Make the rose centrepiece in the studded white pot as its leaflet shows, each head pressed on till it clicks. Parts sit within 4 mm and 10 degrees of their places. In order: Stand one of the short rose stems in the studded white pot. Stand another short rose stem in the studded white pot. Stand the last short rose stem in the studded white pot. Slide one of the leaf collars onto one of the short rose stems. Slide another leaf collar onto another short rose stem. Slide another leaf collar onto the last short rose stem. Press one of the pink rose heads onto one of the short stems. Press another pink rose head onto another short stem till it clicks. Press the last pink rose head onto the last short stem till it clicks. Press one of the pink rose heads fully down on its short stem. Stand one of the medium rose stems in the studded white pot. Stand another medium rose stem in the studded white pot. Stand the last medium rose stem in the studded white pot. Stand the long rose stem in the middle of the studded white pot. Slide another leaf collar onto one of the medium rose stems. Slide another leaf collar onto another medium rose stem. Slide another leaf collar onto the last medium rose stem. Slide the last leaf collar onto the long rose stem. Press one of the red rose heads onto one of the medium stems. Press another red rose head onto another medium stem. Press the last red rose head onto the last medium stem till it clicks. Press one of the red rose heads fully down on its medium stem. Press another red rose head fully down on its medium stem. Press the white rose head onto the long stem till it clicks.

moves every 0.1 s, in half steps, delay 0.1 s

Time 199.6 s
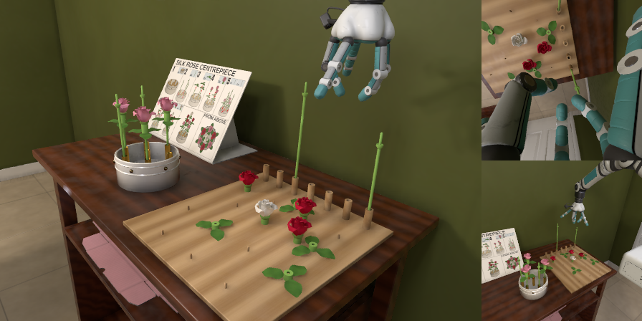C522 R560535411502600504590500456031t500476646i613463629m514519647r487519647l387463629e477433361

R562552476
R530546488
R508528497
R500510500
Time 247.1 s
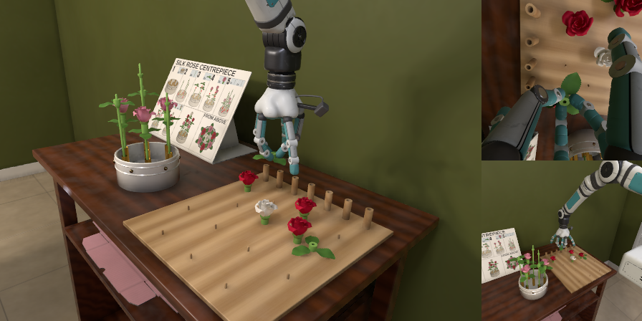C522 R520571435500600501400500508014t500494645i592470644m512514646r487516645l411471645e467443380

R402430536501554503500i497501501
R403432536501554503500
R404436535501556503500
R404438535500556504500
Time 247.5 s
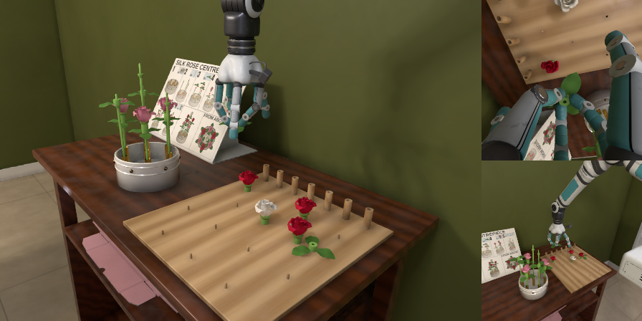C522 R495555445500600502415499553014t500494645i589471645m512514646r487516645l411471645e451424382

R404440535500554504500
R407442534501552503500
R407446534501552503500
R408452532500552504500
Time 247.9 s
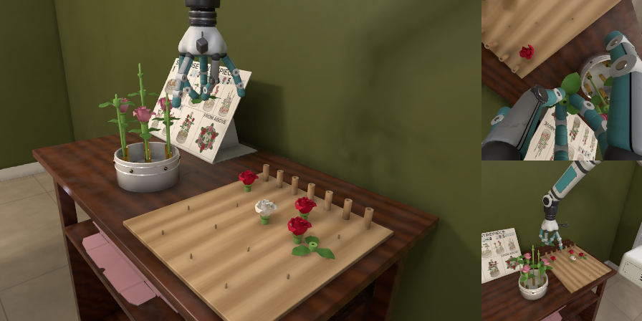C522 R477544452500600502439498579014t500494645i589471645m512514646r487516645l411471645e442416381

R415466531500548504500
R428482526499542502500
R451502515499528502500
R474516508501516503500m495494496r505496497
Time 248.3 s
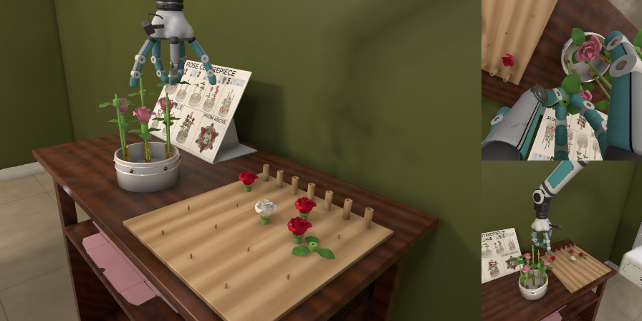C522 R459538459499600502469498595014t500494645i589471645m512514646r487516645l411471645e432412382

R490514502
hold
hold
hold
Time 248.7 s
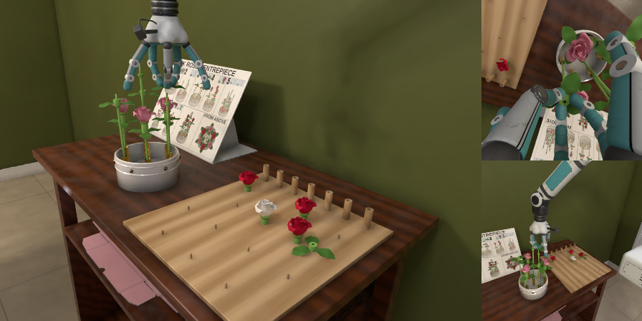C522 R457540460498600502474497596014t500494645i589471645m512514646r488515645l411471645e431413384

hold
R497508496500508500500
R495520496501516498500
R497526496
R497526496
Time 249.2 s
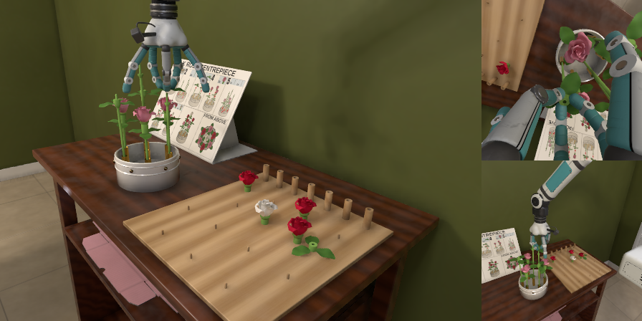C522 R457543460499600503479497598014t500494645i589471645m512514646r488515645l411471645e431414384

R499524497
R499522497
R500512496
hold
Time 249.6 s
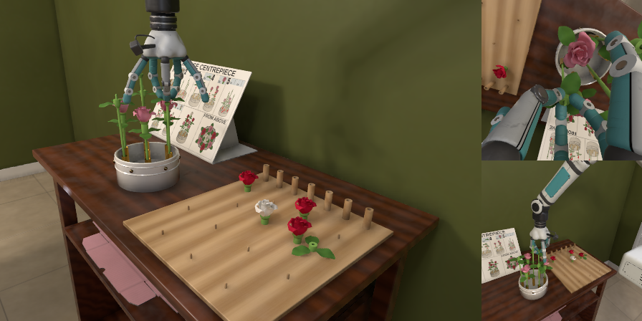C522 R457549459499600503480497598014t500494645i589471645m512514646r488515645l411471645e431417387

hold
R499498497
Rt500503498m496496497r503497498
Rt500501499m499499499r501499499
R501496498t500499500m500501500r500501500
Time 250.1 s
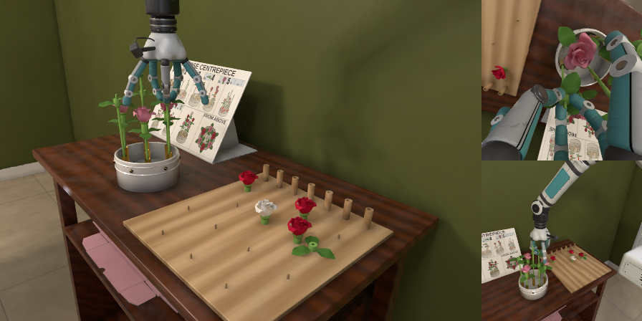C522 R457549459499600503480497598014t500494645i589471645m512514646r488515645l411471645e431417387

Rm500501500r500501500
Rt500499500m500501500r499501500
Rt500499500m501501500r499501500
Rt500496500i502499499m502503500r498503500l498500499
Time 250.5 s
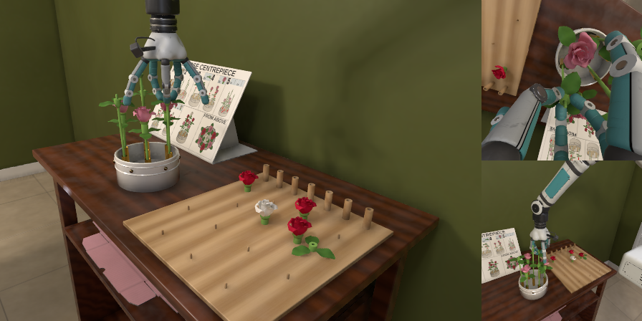C522 R457549460499600503480497598017t500493645i589471645m513515646r487516645l411471645e431417387

Rt500490500i509497495m503506500r496506500l491497496
Rt500487501i516495491r497506501l487496493
Rt500489501i516495490m501503500l487496492
R499492497i513496490m499500501r500501501l488496491
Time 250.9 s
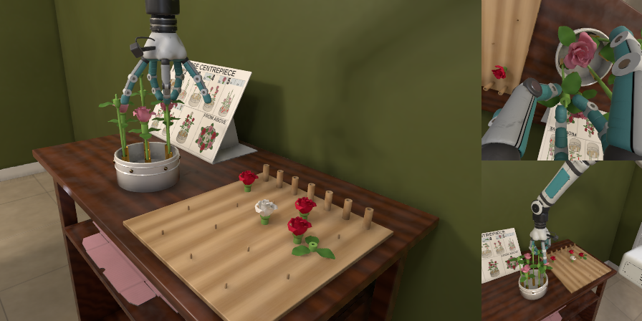C522 R457549460499600503480497598030t500484646i597468641m515520646r483521645l403468641e431417387

R500482496i509497493l489497491
R500470496i506498495m498498500r501499500l492497493
R500458496r502498500
R510454489500504500500r502498500l497499498
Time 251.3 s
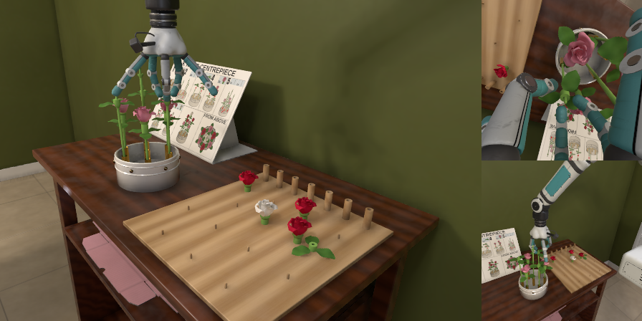C522 R457545459499600503480497598034t500478646i612464630m514520647r484522646l389464631e431414384

R529460472499512502500i501500499r502497500
R554478450499520502500
R577506430498528499500r501498500
R589528418498534499500r501499500
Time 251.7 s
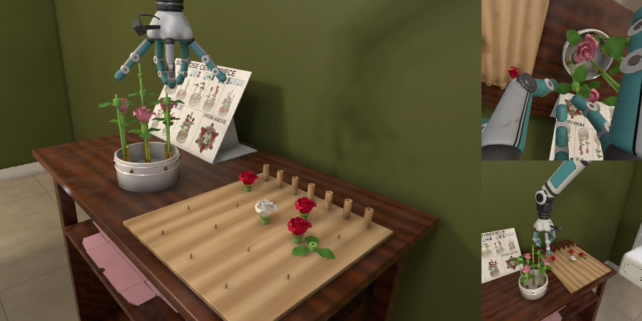C522 R463538454499600503489497599031t500478646i612464629m514519646r486520646l387463629e433410380

R593538415499534502500
R591544414500534500500
R591548414498534499500
R590548416498534499500
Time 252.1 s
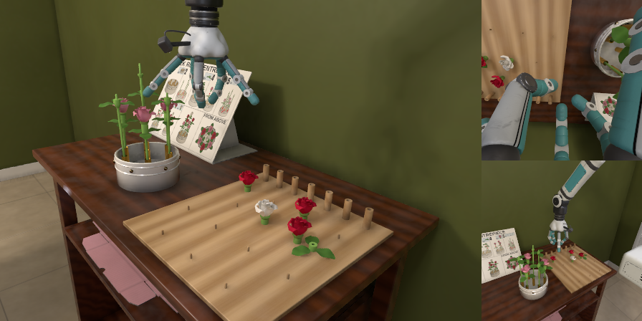C522 R486548434499600502518498598030t500477646i613464629m514519646r486519646l387463629e447412374

R590548416498534499500
R590550416498534499500
R590552416498534499500
R589552418499534497500
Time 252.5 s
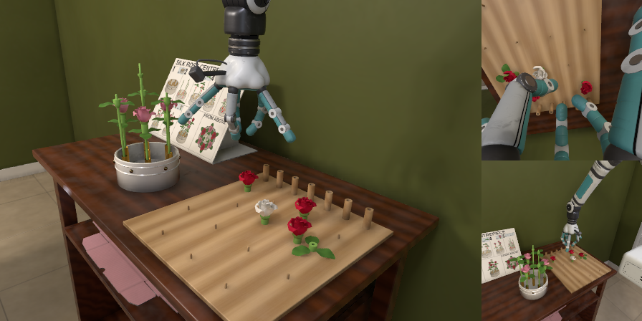C522 R504558418499600501540499591030t500477646i613464629m514519646r486519646l387463629e458417370

R587554419499532497500
R586560421498532499500
R582566424498532499500
R574574431499528497500
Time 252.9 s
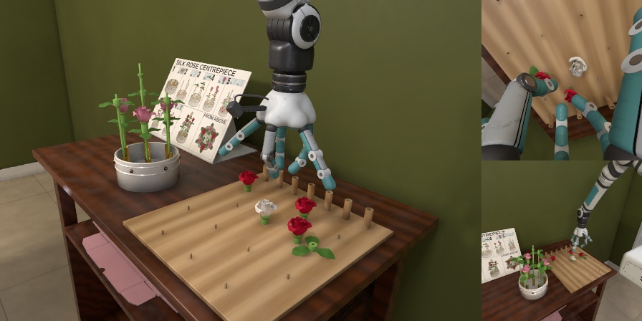C522 R523571400499600500562500578030t500477646i613464629m514519646r486519646l387463629e472428364

R559580444501522498500
R540572461501516498500
R521556479499508497500
R506534492
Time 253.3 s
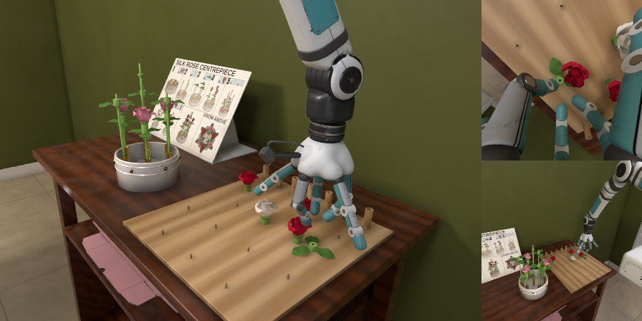C522 R538589387499600500576500565030t500477646i613464629m514519646r486519646l387463629e483446359

hold
R500500500
hold
hold
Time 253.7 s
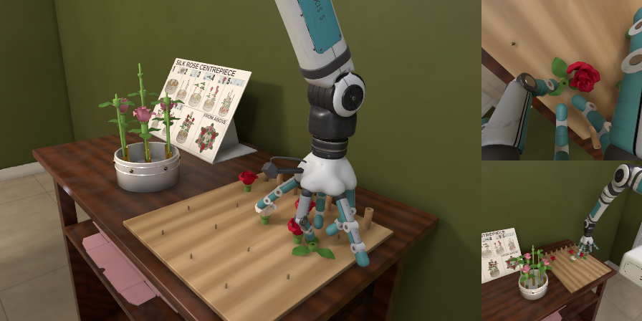C522 R538593387500600500576500565030t500477646i613464629m514519646r486519646l387463629e484448359

hold
hold
R497496501
hold
R497498501
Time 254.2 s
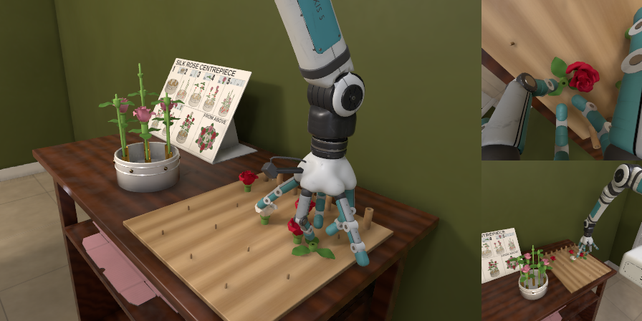C522 R538592387500600500576500565030t500477646i613464629m514519646r486519646l387463629e484448359

hold
hold
R499516497t500501500m499499500r501499500
R497534496500498500500t500504500m497496500r503496500
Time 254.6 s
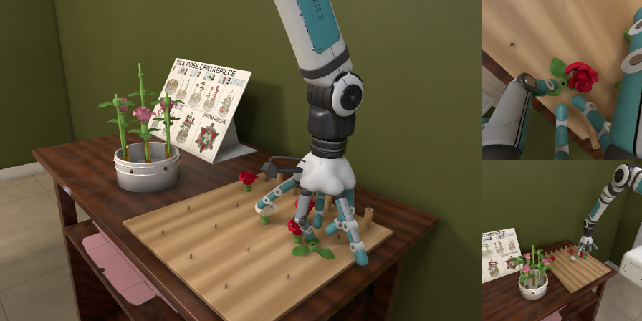C522 R538593387500600500576500565030t500477646i613464629m514519646r486519646l387463629e484448359

R497536496
R499524497t500504500m497496500r503496500
R499512497t500504500m497496500r503496500
R498502499t500504500m497496500r503496500
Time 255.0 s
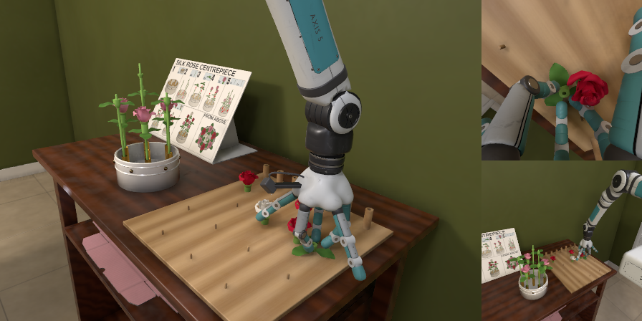C522 R538600387500600500575500566020t500482646i613464629m511515646r490514646l387463629e485454360

Rt500504500m497496500r503496500
Rt500504500m498498500r503496500
Rt500501500m501500500r503496500
Rt500499500r503496500
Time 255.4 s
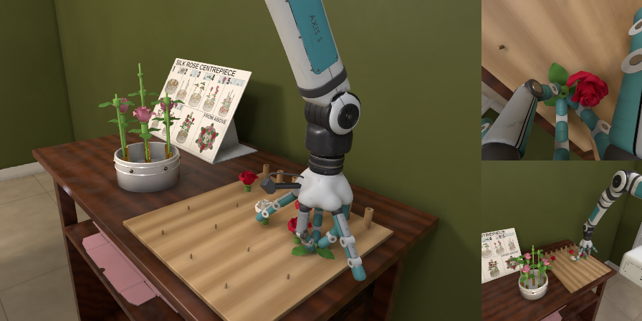C522 R538600387500600500575500566011t500486647i613464629m508512647r493509647l387463629e485454360

Rr503496500
Rt500503499m498498499r501499499
Rt500506498i496501504m497497499l503501502
Ri494502505l504501504
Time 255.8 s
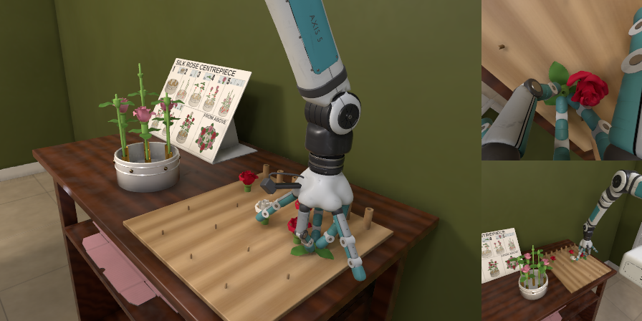C522 R538600387500600500575500566010t500485647i613464629m509512647r495507647l387463629e485454360

R499500497500498500500t500504498i494502505r500499499l505502504
R500500487500496500500m499496498r501498499l506502505
R501500474500494500500i495501504
R502500468500494500500l505502504
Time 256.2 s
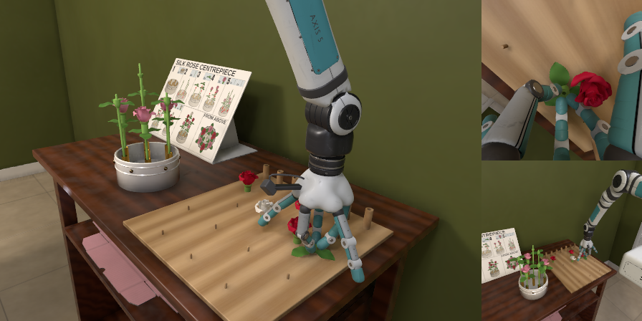C522 R538600385500600500574500567009t500487646i606466635m509512647r494508646l394465635e485454359

R502500468500494500500
R502500468500494500500
R500500467500492500500
R500500467500492500500
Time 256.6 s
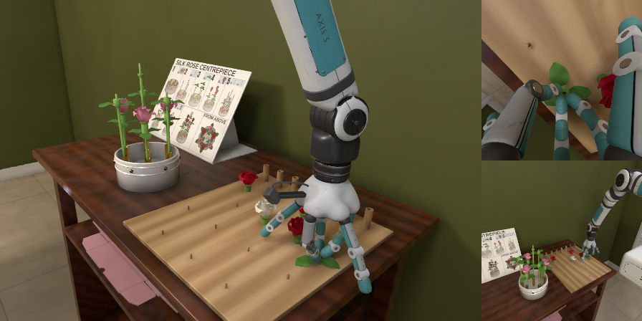C522 R538600378500600500570500572009t500487646i603466638m509512647r495507646l397467638e487452355

R500500471500494500500
R500500482
hold
hold
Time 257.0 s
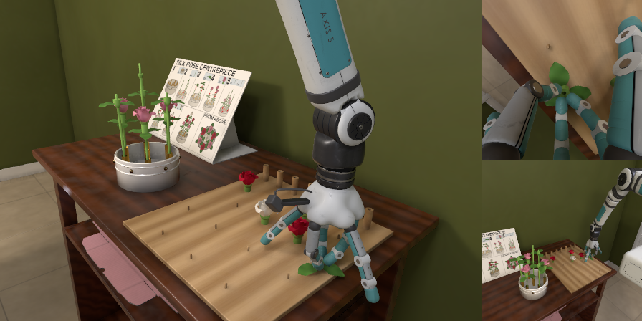C522 R539600374500600500568500574009t500487646i603466638m509512647r495507646l398467638e487451353

hold
R499498497t500502499m499498499r500499500
Rt500499500m500499500r500499500
Rm500501500r500501500
Rt500499500m501501500r499501500
Rr499502500
R500498500t500499500m501502500
Rt500495500i501500500m504505500r497505500l499500500
R498488499t500497500m502503500r498503500
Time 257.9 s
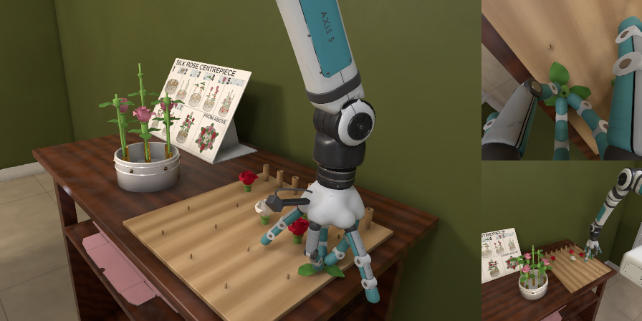C522 R539600374500600500568500574012t500485647i603466638m510513647r493509646l398467638e487451353

R498472499t500495500i504499497m503504500r495507500l496499497
R498462499500508500500t500493500i504499497m504505500r494508500l495498496
R498464499500520500500t500492500m505507500r493509500l493497494
R496472500500534500500i504499497m503505500l493497494
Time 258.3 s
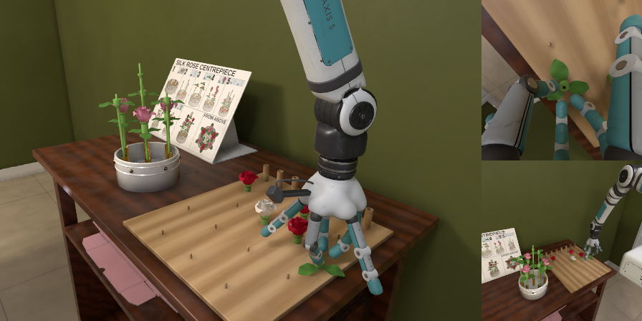C522 R539594374500600500571500570028t500477647i606466635m514518647r488516646l394466635e486446353

R495480502500550500500i504499496m501502500r497504501l496499497
R494486504500560500500l497499497
R495490502500562500500i504499496
R495494502500564500500i507497493
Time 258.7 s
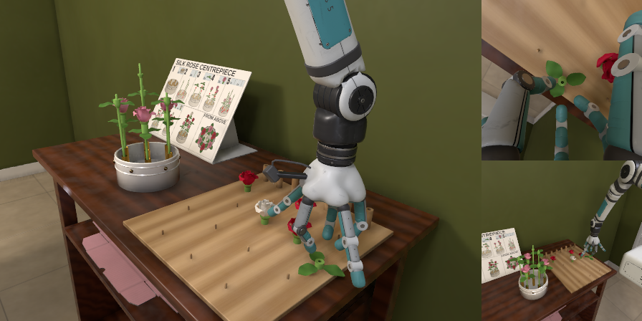C522 R538590375500600500590500543038t500473647i607465634m516522647r484521647l389464631e485443353

R495496502500564500500l497499497
R493500501500564500500
R492502503500564500500i504499496
R494504504501560498500
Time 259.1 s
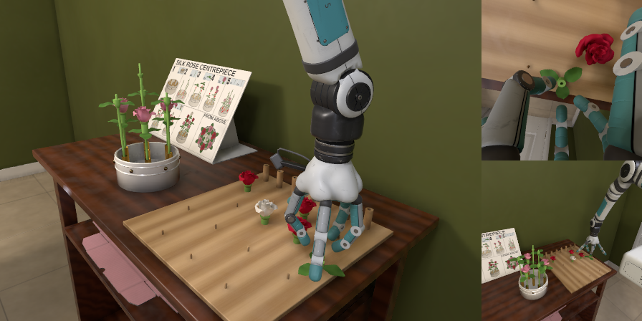C522 R537590375500600500599500489038t500473647i611464631m516522647r484521647l389464631e484443354

R495508502501556498500
R496514500502544501500
R497518501502530501500
R496516498500518500500
